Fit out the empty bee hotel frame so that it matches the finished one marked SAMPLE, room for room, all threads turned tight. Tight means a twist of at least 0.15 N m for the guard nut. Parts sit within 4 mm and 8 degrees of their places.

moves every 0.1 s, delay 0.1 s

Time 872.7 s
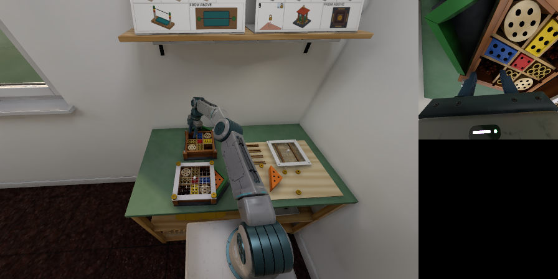C546 R471677427478596483558499418049e518604357

R500498499
R503491497501500500500
R507483494502500498500
R517479485503500496500
R526481476505500494500
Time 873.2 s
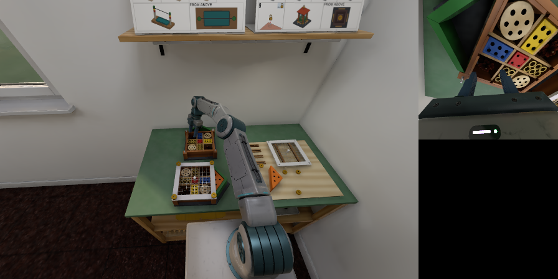C546 R473672425480597485558499418049e524592355

R536485468507500491500e536439480
R542490462508500489500e531441474
R540497462507499490500e521450474
R534505467505499492500
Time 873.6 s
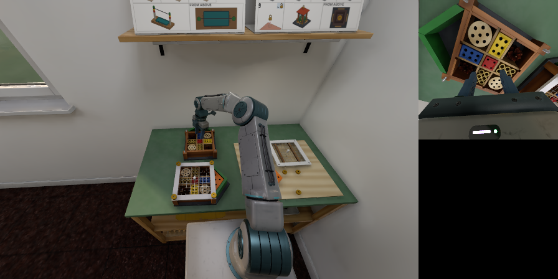C546 R488667411493600496557501418049e537567345

R524511477503500494500
R513515488
R506512495
hold
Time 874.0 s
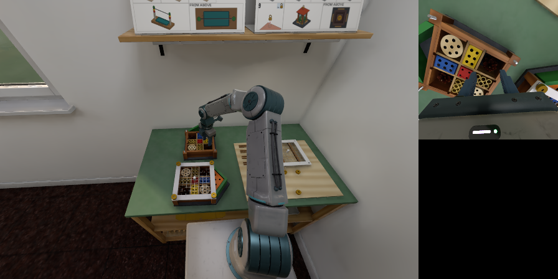C546 R497671402500600500558500418049e538563342

hold
hold
R500500500500500500465
hold
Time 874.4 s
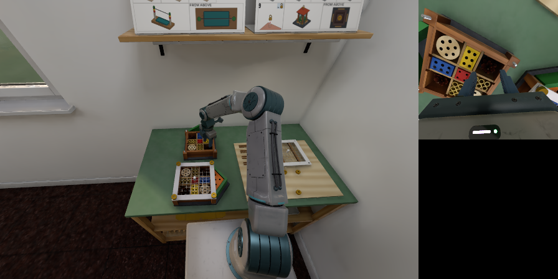C546 R497672402500600500558500418048e539563342

hold
hold
hold
R500503500
R500508500
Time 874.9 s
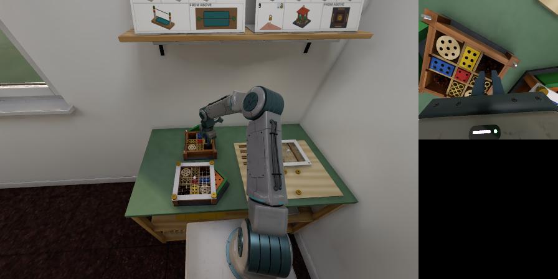C546 R498672402500600500558500418014e539563342

R499512500
R499513500
R500512500
R500509500
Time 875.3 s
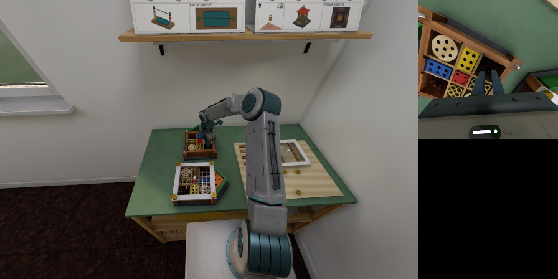C546 R497677402500600500558500418014e538566344

R500507500
R500507500
R500505500
hold
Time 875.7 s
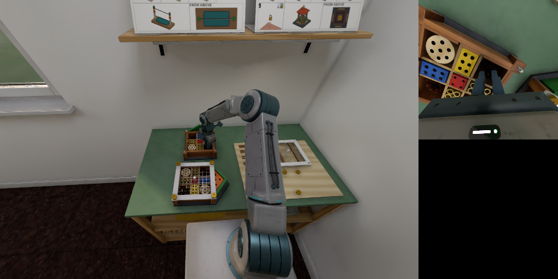C546 R497680402500600500558500418014e538567345

hold
R501500500500500500486
hold
hold
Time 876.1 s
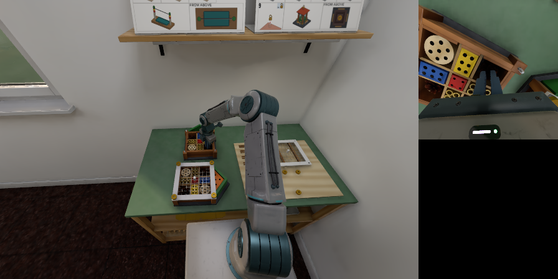C546 R497681402500600500558500418002e537567345

hold
hold
R500499500500497500500
R500499500500495500500
R501499499500494500500
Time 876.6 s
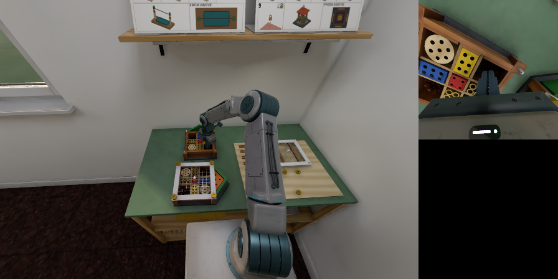C546 R498680402500600500561500421002e538567345

R501500499500493500500
R501500500500492500500
R501500500500492499500
R501500500500493499500
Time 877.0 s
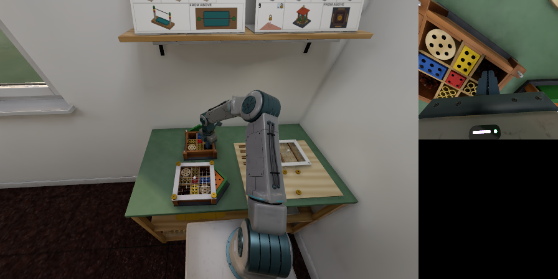C546 R498680402500600500568500427001e539568345

R501501500500495500500
R501501500500497500500
hold
hold
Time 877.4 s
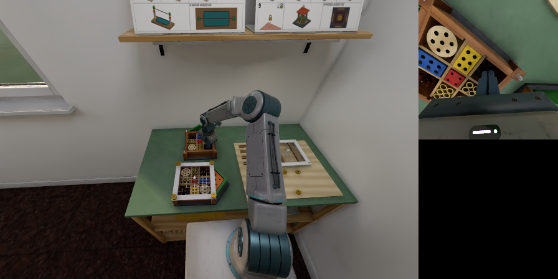C546 R498681402501600500573499432001e539568345

R500500500499500500512
hold
hold
hold
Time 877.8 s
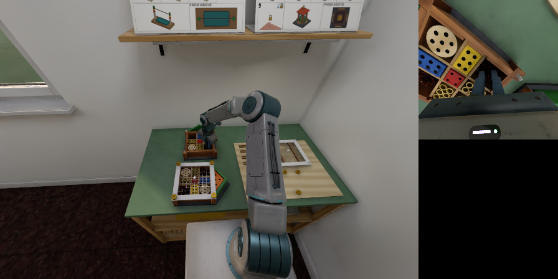C546 R498681402501600499573499432013e539568346

R500498500
R500490500
R504481497501503500500
R517476489501515500500
R533476481500527500500
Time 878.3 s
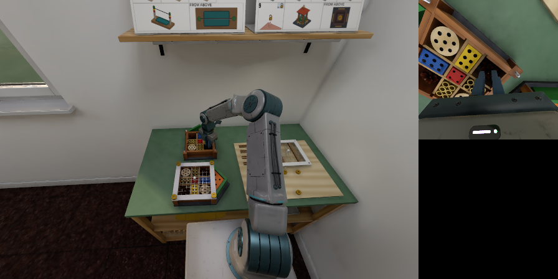C546 R500675401501600500570499428013e541562341

R544481475499536501500
R550486472499541501500
R553490470500543500500
R553493470500544500500
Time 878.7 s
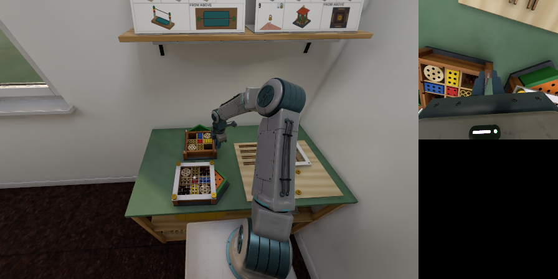C546 R519668390500600500522500402013e547548329

R553495470499544500500
R553496471499544500500
R553498470500543500500
R553499470500543500500
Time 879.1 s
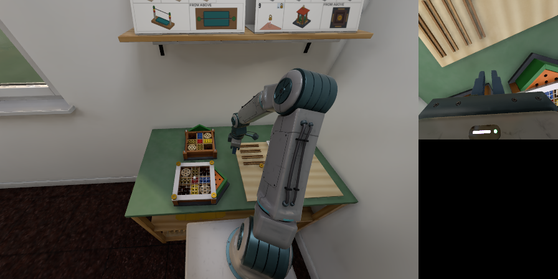C546 R539666379500600500465500406013e550542320

R553500470499543500500
R553502471499544500500
R553503471500544500500
R552505470500543500500
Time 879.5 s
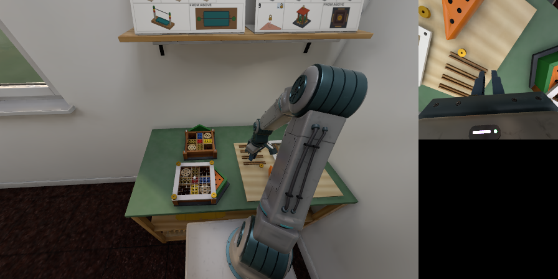C546 R564666364500600500411500455013e555537310

R551508471500541500500
R548511473499538500500
R540514478499528500500
R530515483500518500500
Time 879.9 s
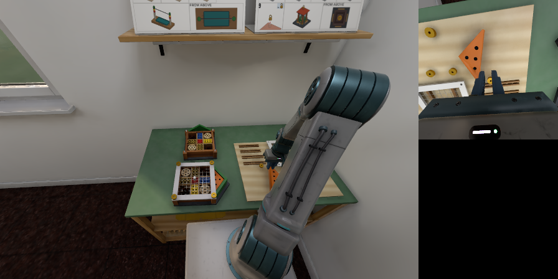C546 R583669353500600500400500507013e560537308

R518515490
R510513495500502500500
R504508498
hold
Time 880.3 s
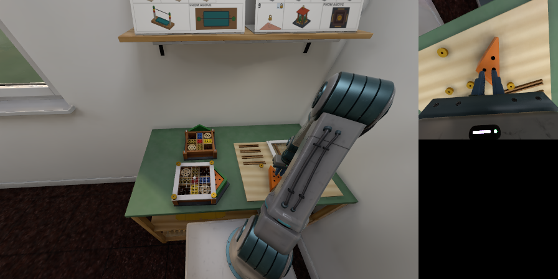C546 R592675348499600500403499523013e566540310

hold
hold
R500500500500500499540
R500500500500500500540
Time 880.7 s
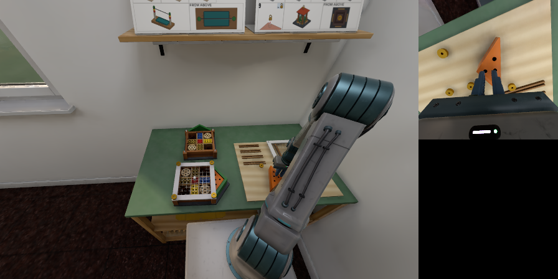C546 R592676348500600500403500523013e566541310

R499500500500500500540
R500500500500500500524
hold
hold
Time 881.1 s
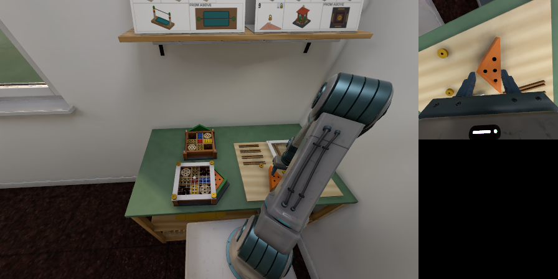C546 R592676348500600500403500523053e566541310

hold
hold
R500502500
R499509500
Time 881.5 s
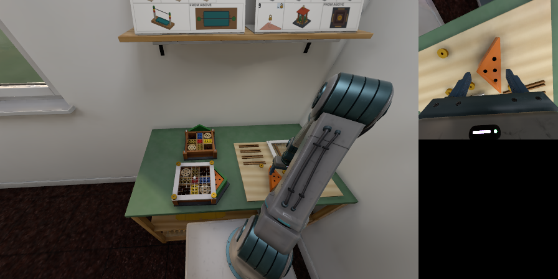C546 R592676348500600500403500523073e567541311

R499515501
R499516501499500500500
R500513500
R500507500
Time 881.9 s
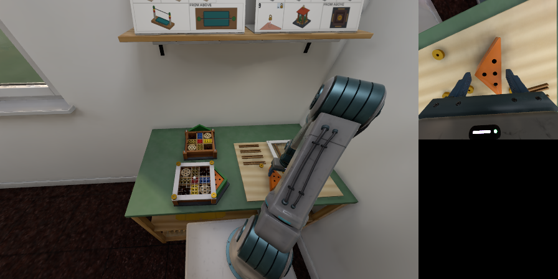C546 R592681348500600500403500523073e568544314

hold
R500500500
hold
R500500500500500500475
hold
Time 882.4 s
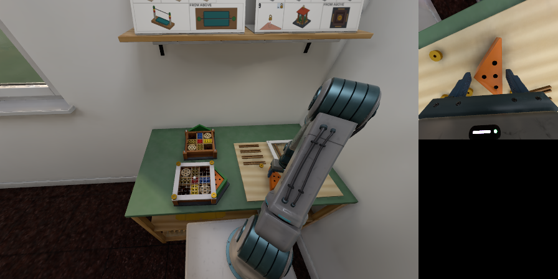C546 R592683348500600499403500523073e569545315

R500500500
hold
R500498500
R499489500
R495480504500497500500
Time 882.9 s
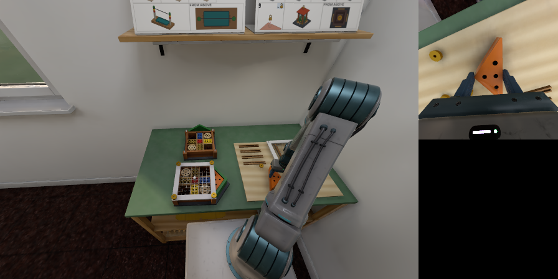C546 R592682348500600499403500523058e568544314

R481478516500490500500
R467481530500483500500
R457484539500479500500
R453486541500477500500
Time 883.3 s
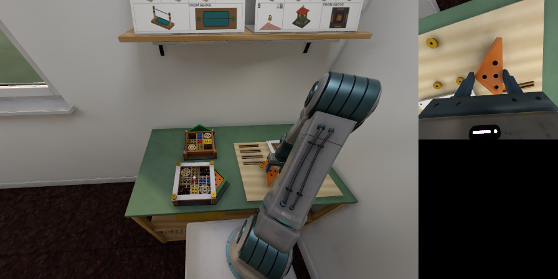C546 R582673357500600500400500505058e560540314

R452488541500476500500
R452489541500476500500
R452490542500476500500
R452491542501476500500
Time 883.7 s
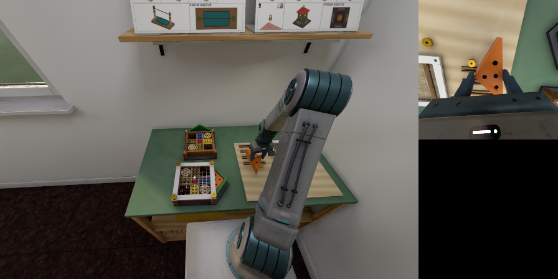C546 R562668375501600499405500470058e551542320

R452491542501476500500
R452492542500476501500
R452492542500476501500
R453493542500476500500
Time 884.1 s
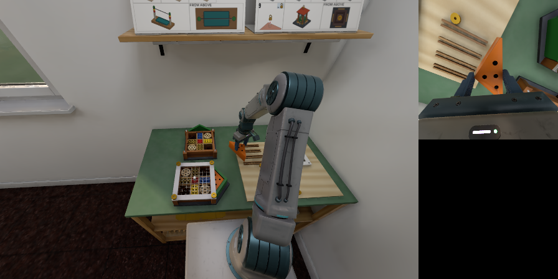C546 R541665393500600499421499438058e545548329

R452493542501477500500
R452494542501476500500
R453495542500476500500
R453495542500476500500
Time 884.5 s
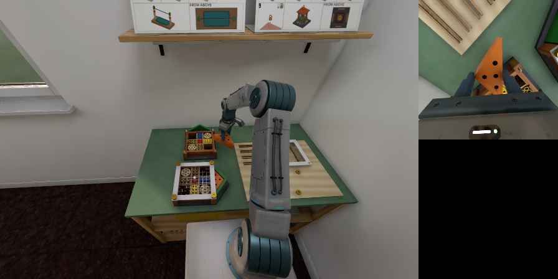C546 R523663409501600499445500417058e540556337

R452496543501476501500
R454497541501477501500
R461499536501481500500
R467500531501484500500
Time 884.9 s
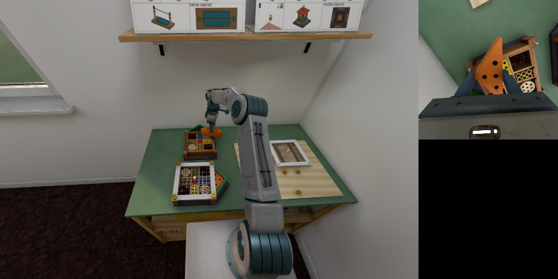C546 R503661427500600499477499403058e530574349

R471500527501485500500
R476501522501489500500
R484502515500494500500
hold
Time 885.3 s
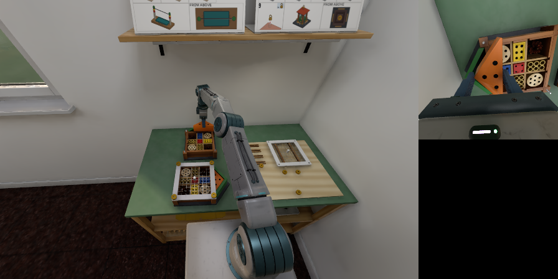C546 R489662440501600499500499400058e512605356

hold
hold
hold
hold
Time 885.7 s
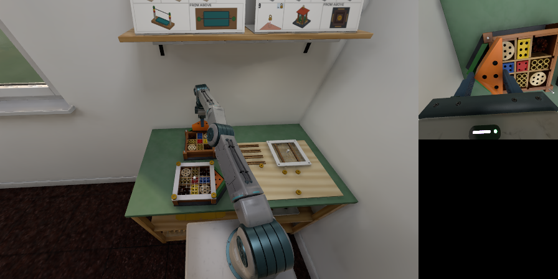C546 R488662441501600499501499400058e510608356

R500489499
R502479498e504486498
R511478498500499500500e519465498
R523483496500498500500e532452496
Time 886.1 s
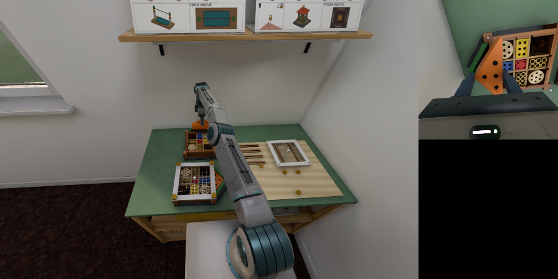C546 R489657440501600499501499400058e514601356

R530487494500497500500
R533493491500497501500
R533499492500497501500
R526505494500498500500
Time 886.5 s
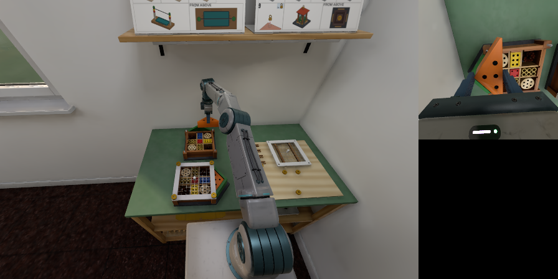C546 R502653437500600499505499400058e528584353

R514508497
R504506498
hold
R501499500
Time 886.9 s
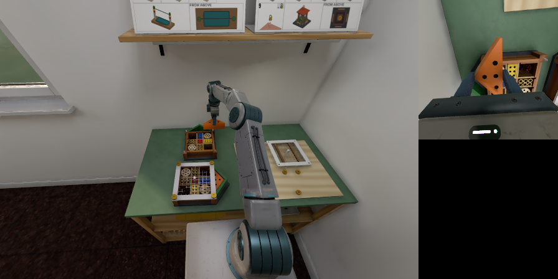C546 R508655436500600499506499400058e531582352

hold
B499500500
B492500501
B480500502
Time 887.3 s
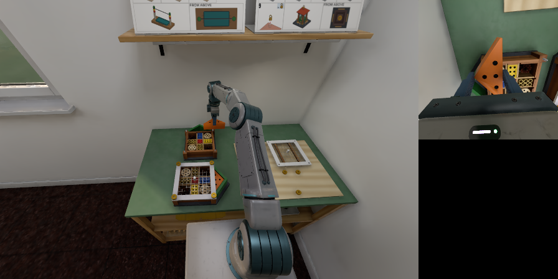C546 R508655436500600499506499400058e531582352

B466500503
B455500504
B446500505
B440500507
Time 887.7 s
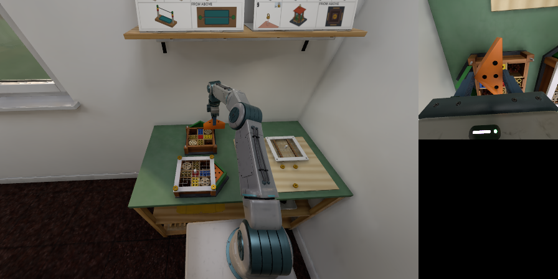C546 R508655436500600499506499400058e531582349

B437499507
R500499499 B436499508
B438500506
B443500504
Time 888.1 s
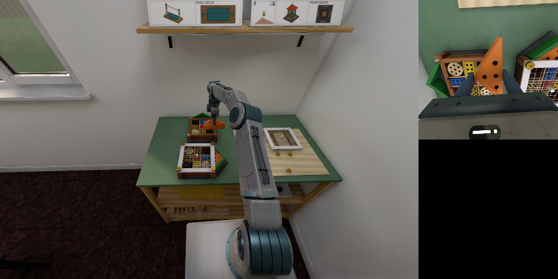C546 R508655436501600499506499400058e531582349

B450500505
B459500505
B471500503
B484500502
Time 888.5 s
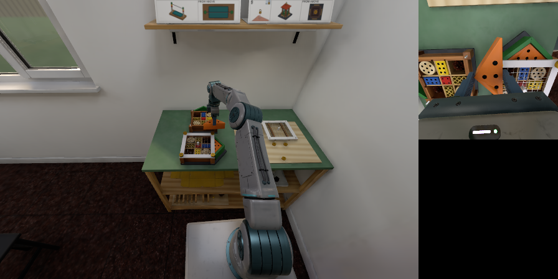C546 R508655436500600499506499400058e531582353

B495500503
B503500509
B507500520
R499500500500499500500 B509500534
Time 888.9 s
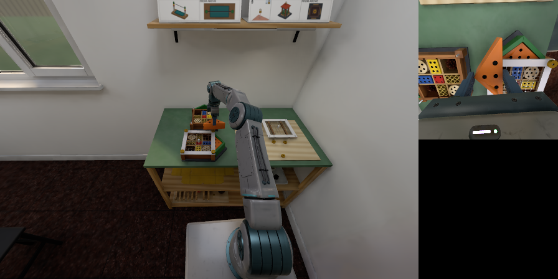C546 R508655436500600499506499400058e530582353

R498500499 B511500545
R498499499 B513501555
B516501562
R499499500 B518501569
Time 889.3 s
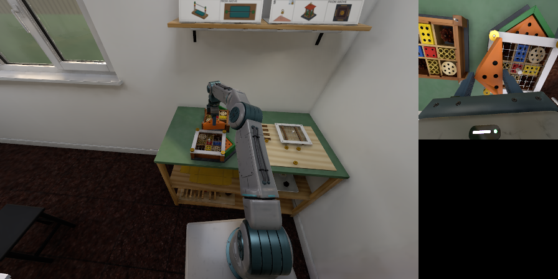C546 R507655436500600499507499400058e531582353

R499500500 B519501573
B520501578
B521502581
B521502582
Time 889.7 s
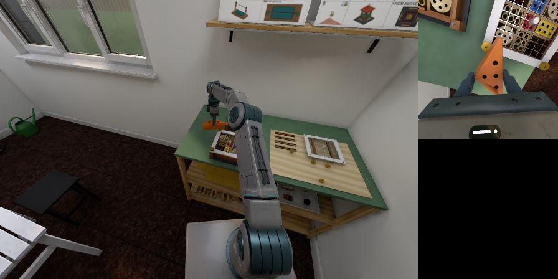C546 R507655436500600499507499400058e531582353

B521502580
B520502575
B518501570
B517501563
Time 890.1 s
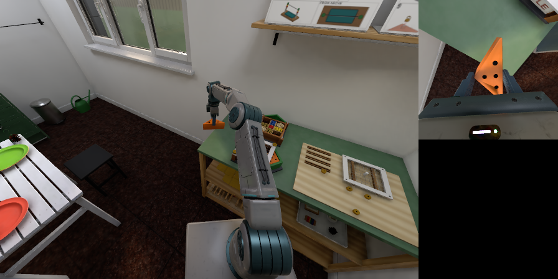C546 R507655436500600499507499400058e528582353

B515501556
B512501547
R501499500 B509501536
B507501525
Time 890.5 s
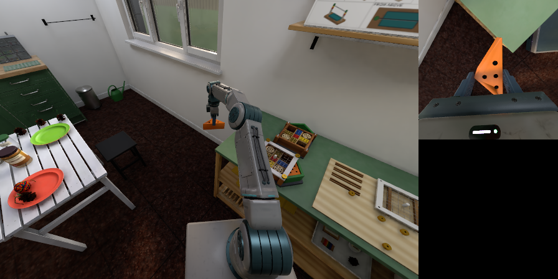C546 R507655436501600499507499400058e530582353

R502500500 B504500514
R502500500 B502500502
B503500491
B506500480
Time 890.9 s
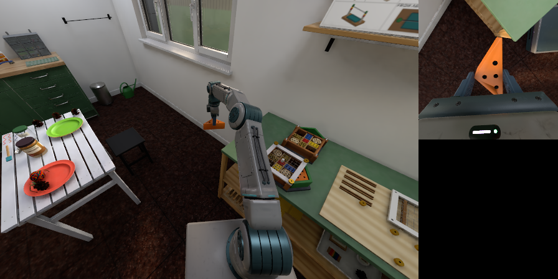C546 R508655436501600499507499400058e532582353

B510500468
R502500501 B514500458
R502500501500501500500 B518500449
R502500500 B520499440
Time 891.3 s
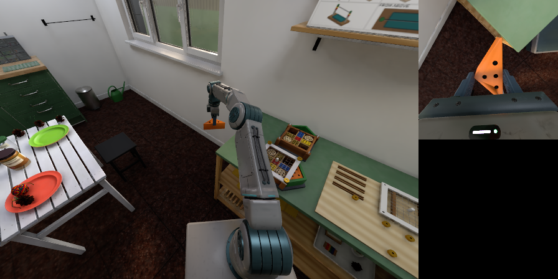C546 R508655436501600499507499400058e533582354

B523499432
R502499500 B525499426
B526498422
B527498417
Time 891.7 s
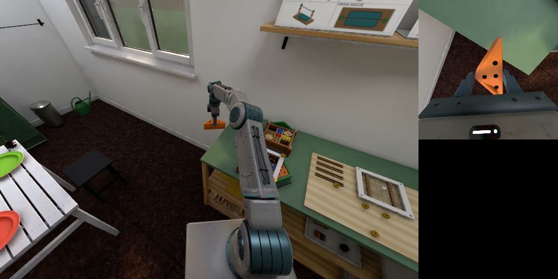C546 R508655436501600500506499400058e531582353

B528498416
B528498417
B528498417
B527498420
